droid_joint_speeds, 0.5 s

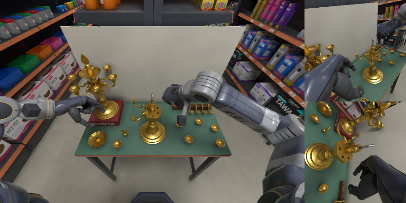R joints 40 74 -72 115 54 -84 0, 476 -100 262, 33 -30 -90, 54 84 -8, 15, tips 15 26 124, 15 68 125, 7 43 74, -10 40 66, -22 39 59. L joints 91 64 -70 117 103 -71 5, 386 212 292, -6 -52 -85, -90 40 -18, 32, tips 15 -14 124, 15 -79 125, 6 -43 74, -10 -40 66, -21 -39 59. Torso joints 592. Base. Head 0 47. Camera 113 0 673, 68 0 -73, 0 -100 0

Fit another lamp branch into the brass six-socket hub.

[0.47, -0.36, -0.17, -0.74, 0.51, 0.89, -1.78, 0.84, 0.000, 0.000, 0.000, 0.000, 0.000, 0.000, 0.000, 0.000, 0.000, 0.000, 0.000, 0.000, 0.000, 0.000, 0.000, 0.00, 0.00, 0.00, 0.00, 0.00, 0.00, 0.00, 0.67, 0.000, 0.000, 0.000, 0.000, 0.000, 0.000, 0.000, 0.000, 0.000, 0.000, 0.000, 0.000, 0.000, 0.000, 0.000, 0.001, 0.000, 0.000, 0.000, 0.00, 0.00]
